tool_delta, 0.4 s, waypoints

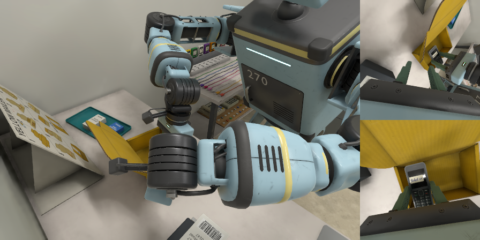R -22 483 468, -17 98 -12, -57 0 82, 50. L -32 405 319, -13 83 54, 25 -50 83, 44. Base. Camera 1380, 2 60 80, 100 -3 0

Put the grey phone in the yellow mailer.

R489499565500500498499 L500500500500500500500 B500500500
